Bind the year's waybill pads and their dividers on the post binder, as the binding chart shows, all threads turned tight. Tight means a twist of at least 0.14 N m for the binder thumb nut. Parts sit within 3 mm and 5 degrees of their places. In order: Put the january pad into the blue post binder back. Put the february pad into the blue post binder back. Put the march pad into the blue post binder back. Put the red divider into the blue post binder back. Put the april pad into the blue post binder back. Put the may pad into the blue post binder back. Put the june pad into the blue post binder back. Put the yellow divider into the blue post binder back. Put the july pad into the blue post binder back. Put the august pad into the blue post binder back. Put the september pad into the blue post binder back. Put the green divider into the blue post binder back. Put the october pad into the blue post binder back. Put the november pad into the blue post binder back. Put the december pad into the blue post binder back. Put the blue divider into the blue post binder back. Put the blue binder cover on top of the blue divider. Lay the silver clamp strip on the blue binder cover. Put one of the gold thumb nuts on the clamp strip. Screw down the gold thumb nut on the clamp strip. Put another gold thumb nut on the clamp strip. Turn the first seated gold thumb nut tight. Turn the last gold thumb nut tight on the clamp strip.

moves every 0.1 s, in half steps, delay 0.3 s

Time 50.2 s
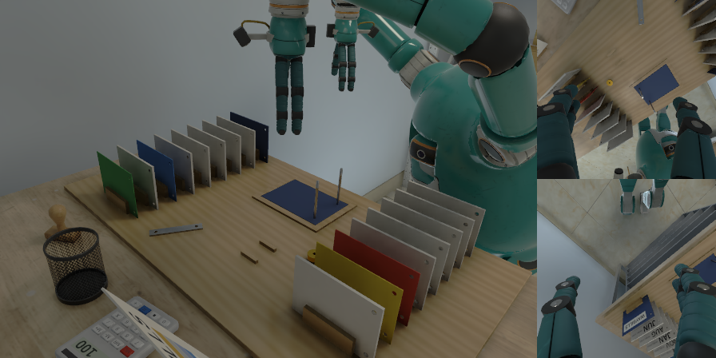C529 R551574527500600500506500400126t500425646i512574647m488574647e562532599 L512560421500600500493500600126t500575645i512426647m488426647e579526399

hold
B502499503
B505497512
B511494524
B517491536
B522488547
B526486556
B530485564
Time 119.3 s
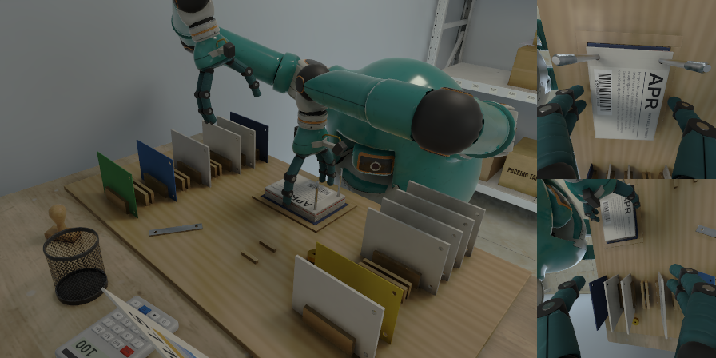C529 R485576474535594497427525436116t500433645i512566646m488566647e457553544 L528614454502600500430501429116t500568646i512434647m488434647e568552391

L505410456504500504500t500491500i500509500m500509500e553464484
L509436425504500506500t500491500i500511500m500510500
L511462403507498508500t500492500i500511500m500510500
L513486391507500508500t500494500i500511500m500510500
L512500389507500508500t500495500i500511500m500510500
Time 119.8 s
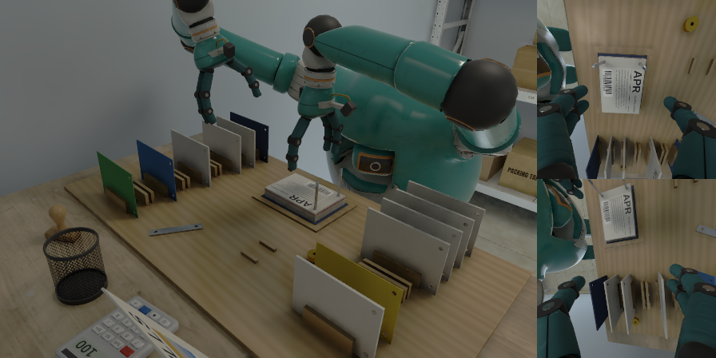C529 R485576474535594497427525436116t500433645i512566646m488566647e457553543 L529590445498600502430500429099t500558646i512443647m488442647e580542388

L512504389507500508500t500494500i500511500m500510500
L512504389507500508500t500493500i500512500m500510500
L512504389507500508500t500492500i500512500m500511500
L512504389507500508500t500492500i500512500m500511500
L512504389507500508500t500492500i500512500m500512500
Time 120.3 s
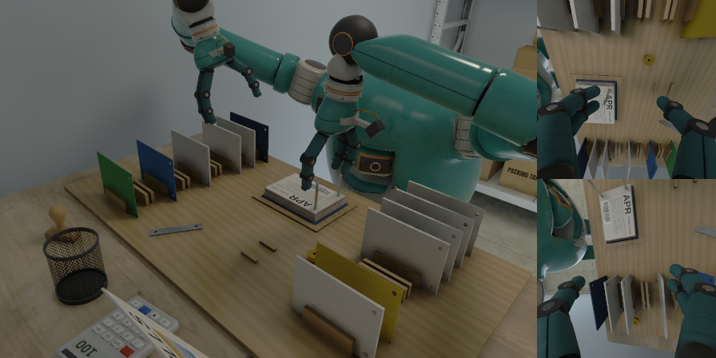C529 R485576474535594496427525436116t500433645i512566646m488566647e457553543 L532589414491599510430500429074t500549646i512459647m488457647e602551376

L510504389507500508500t500492500i500512500m500512500
L510504389507500508500t500489499i500513499m500513499e536514496
L512502389507500508500t500488499i500506499m500513499e530510498
L513502391507500510500t500488500i500505500m500506500
L513504393507500508500t500488500i500504500m500505500
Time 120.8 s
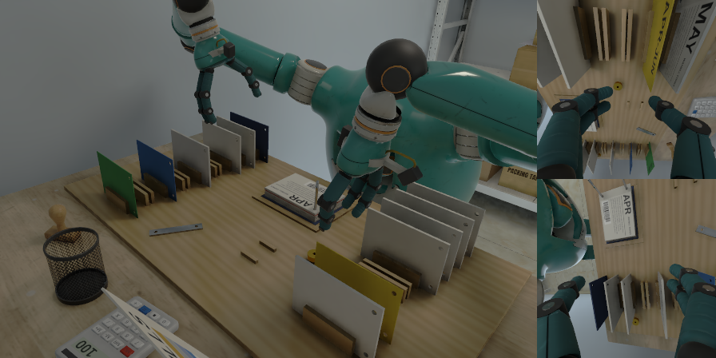C529 R485576474535594496427525436116t500433645i512566646m488566647e457553544 L535590384483597517430501429044t500537646i512477647m488474647e616558373

L511504397507500508500t500488500m500503500
L508504415505500508500t500497499i500503499m500505499
L505502454502500504500t500499500i500501500m500501500
Lt500497499i500502499m500503499
Lt500489497i500507498m500507498
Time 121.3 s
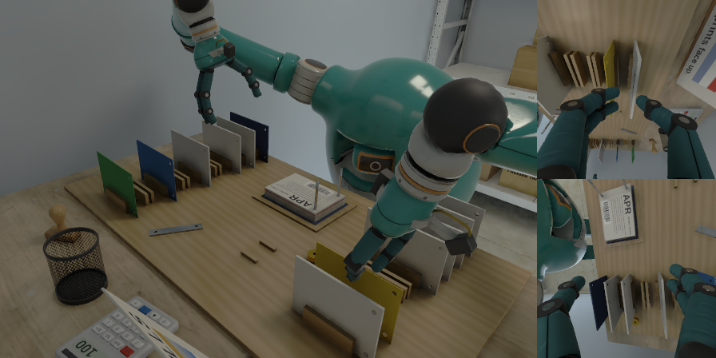C529 R485576474535594497427525436116t500433645i512566646m488566647e457552544 L538591356476594525429500429020t500520645i512483646m488483647e615561372

Lt500500501i500500501m500500501
Lt500499500i500501500m500501500
Lt500503502i500496501m500496501
hold
hold
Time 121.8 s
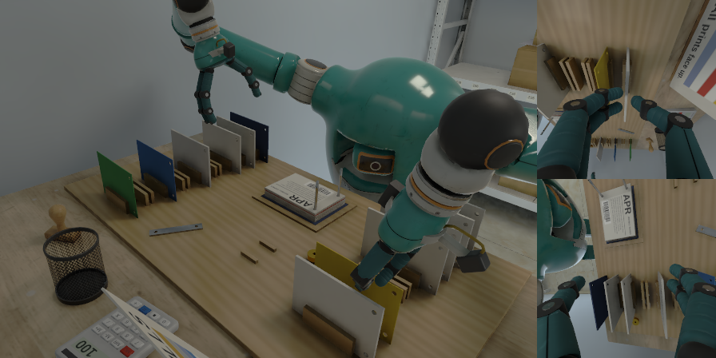C529 R485576474535594497427525436116t500433645i512566646m488566647e457552544 L538591354476594525430500429014t500517645i512486646m488486646e615561372

R511500491497500508500 L498522500
R525498480491500517500 L496544500
R538498469488500523500 L498550500
R548498463484500527500 L500544500t500495500i500503500m500504500
R551498460482500531500 L500530500t500494500i500504500m500505500
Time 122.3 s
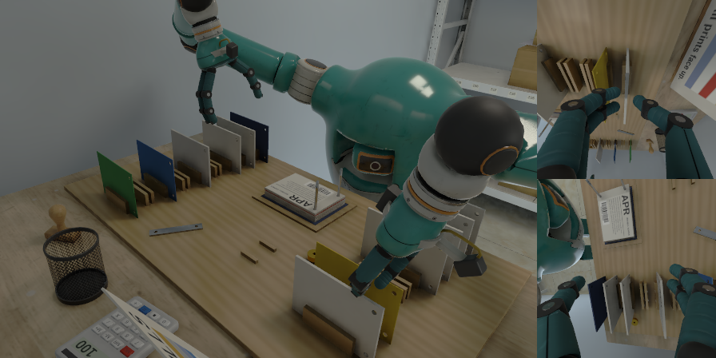C529 R488576472529596494426518436116t500433645i512566646m488566647e457551542 L537596354476594524430500429017t500518646i512484646m488483647e616563372

R551498460480500531500e513468459 L500518500m500505500
R551498460480500531500e517464457 Lt500494500i500504500m500505500
R551498460480500531500 Lt500494500i500504500m500505500
R551500460482500531500 Lt500494500i500504500m500505500
R551500460482500529500 Lt500499500i500504501m500501500
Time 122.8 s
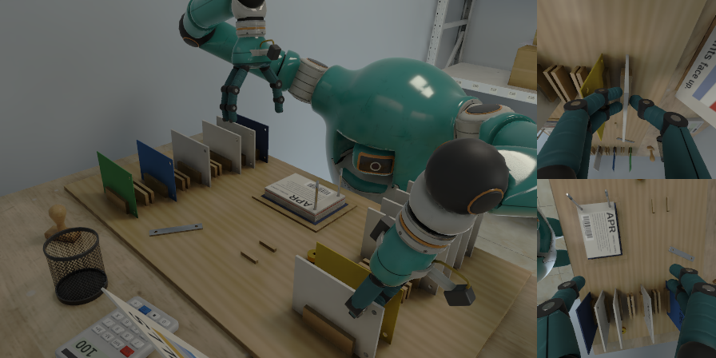C529 R501576461501597478425486435116t500433645i512566646m488566647e460544531 L537603354476594525430500429007t500512646i512487646m488488647e617566371

R551500458480500529500 Lt500495497i500503499m500504498
R551500458480500531500 Lt500485492i500510495m500512494
R551498460482500531500 Lt500476486i500516491m500518491
R549500461482502531500 L500494500t500475485i500518491m500520490
R549500461480500531500 L494464506
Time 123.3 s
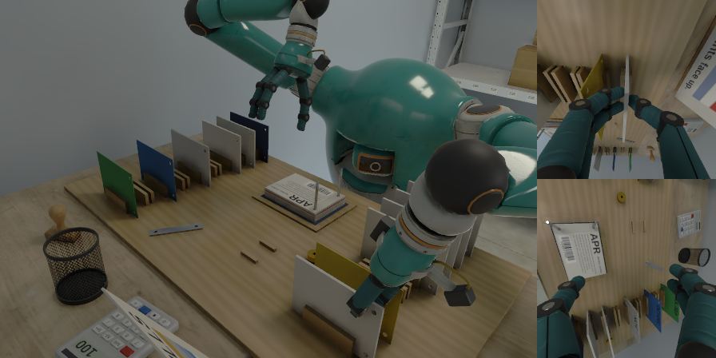C529 R514575449472588461434453441116t500433645i512566646m488566647e469534513 L537603354476594524430500429001t500508646i512490647m488491647e617566371

R547500461482500529500e572462439 L485428515e476466506
R536500471487500521500 L472410528
R521500485491500513500 L461408539
L455412549502500498500
L460418557504500496500
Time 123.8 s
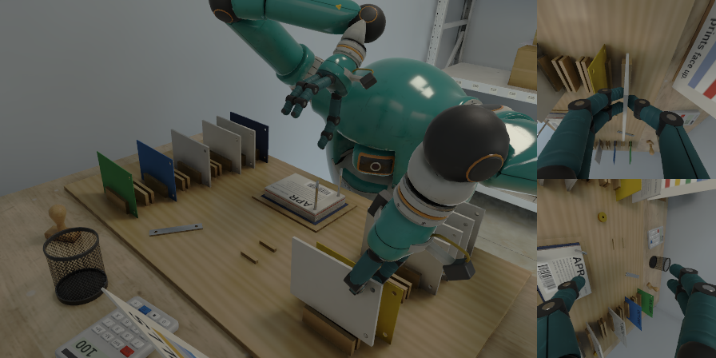C529 R526575438450570449450429450116t500433645i512566646m488566647e486524495 L534590358476594524430500429000t500507645i512491646m488491646e613560372

L479446572513500487500
L498478586523500478500e475474514
L512500589526500474500e486486507
L518508589528500474500e492502501
L518514589530500474500e494508498
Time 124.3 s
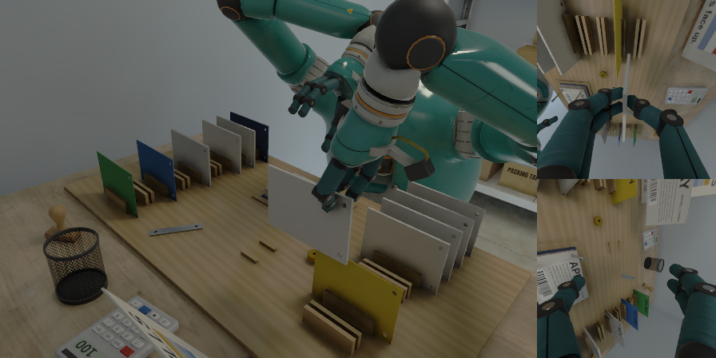C529 R527575438449568448452427452116t500433645i512566646m488566647e488523494 L527573376485593533430514430000t500507645i512491646m488491646e600551376

L514512589530500474500e490510499
L506508590528500474500e480516499
L498504590528500472500e468516502
R500500500 L482496591530500472500e453510509
L472488586528500476500e443506514
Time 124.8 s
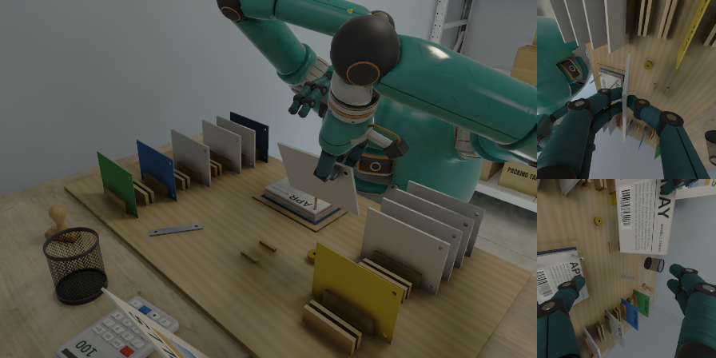C529 R527575438449568448452427452116t500433645i512566646m488566647e488523494 L532575401507583556438548437000t500507645i512491646m488491646e597553376

L478492554517500485500e461506511
Lt500477487i500518491
hold
L502500498
hold
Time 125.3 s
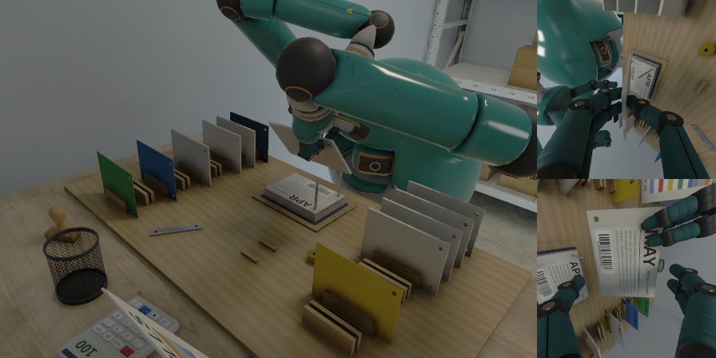C529 R527575438449568448452427452116t500433645i512566646m488566647e488523494 L528573419521569570449568448000t500507645i512491646m488491646e587555379

hold
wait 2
R497514490490500505500
R493526478481498509500
R488526475484498507500
R485522479t500505500i500495500m500496500
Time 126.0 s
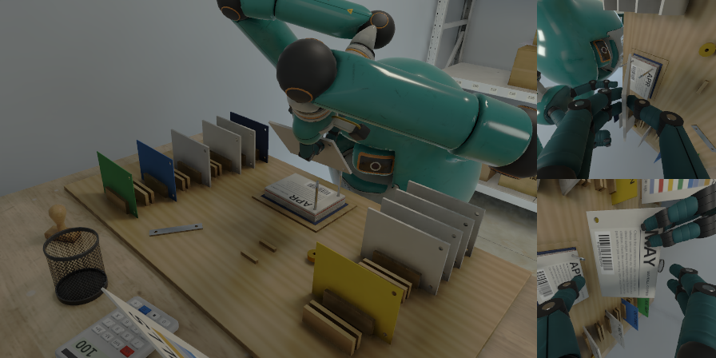C529 R527575437449568447452426453116t500433645i512566646m488566647e488524493 L528573418521569570449568448000t500507645i512491646m488491646e588555379

R489514489t500512500i500487500m500488500
Rt500512500m500488500
R498498500t500502501i500499501m500499501
Rt500506502i500495501m500496501
Rt500515503i500489502m500489502
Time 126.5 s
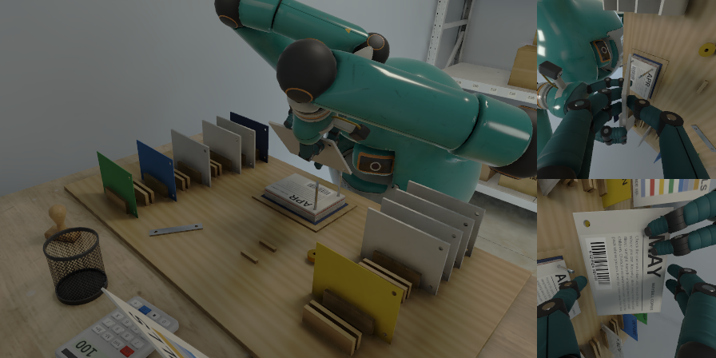C529 R524581432446561441456421459102t500440645i512559646m488559647e487527491 L528573418521569570449568448000t500507645i512491646m488491646e588555379

Rt500520502i500484502m500485502
hold
Rt500522500i500483501m500483501
hold
hold
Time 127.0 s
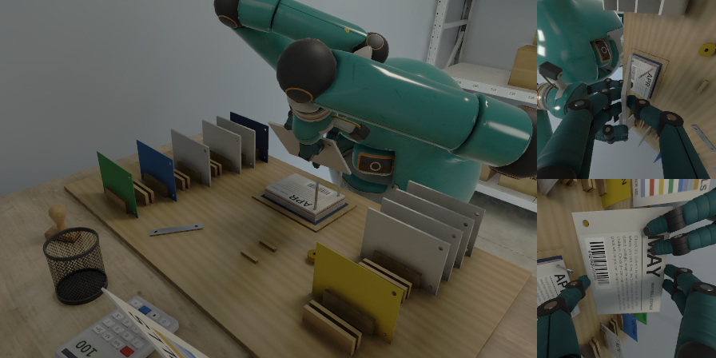C529 R524580433446561441456421459099t500441646i512558647m488558647e487527491 L528573418521569570449568448000t500507645i512491646m488491646e588555379

Lt500483491i500514493m500515493
L500498498t500494497i500505498m500505498
Lt500501500i500499500m500499500
L500496498t500502500i500498500m500498500
L497492492t500503500i500497500m500497500
R500502504502500500500 L497486484t500499500i500501500m500500499
R499508512508500493500 L504480476492500503500t500505500i500496500m500496500
R497512520515500485500 L516478469484502507500t500505500i500496500
R494518530523500478500 L535492478477504512500t500514500i500487500m500488500
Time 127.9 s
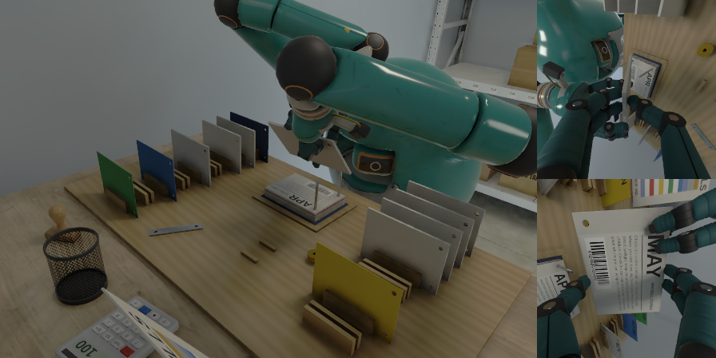C529 R524581433446561442456421458099t500441646i512558647m488558647e487527491 L527571416521569570449568448005t500510645i512488646m488488647e587554379

R494522536526500476500 L549508491469504514500t500505500i500496500m500497500
R495522538528500474500 L556516498465504514500t500510500i500490500m500490500
R494522536530500474500 L558518498465504514500t500504500i500496500m500496500
R490524537530500474500 L558518498465504514500t500512500i500488500m500488500
R492524537528500474500e466524528 L556516498465504514500t500504500i500496500m500496500
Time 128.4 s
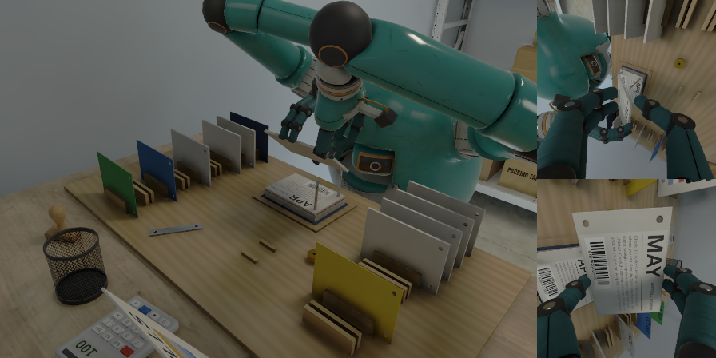C529 R523586441460581456442441444099t500441646i512557647m488558647e478531497 L537571411514585551441548436023t500520645i512479646m488480647e599549378

R493524539528500474500 L546514499471504512500t500510500i500489500m500489500
R493524539528500474500 L536510500479502509500t500515500i500484500m500484500
R492526537530500474500 L520506499488502505500t500523500i500476500m500477500
R492524535528500476500 Lt500527500i500473500m500473500
R494520528523500480500 L498502500500500498500t500525500i500475500m500475500
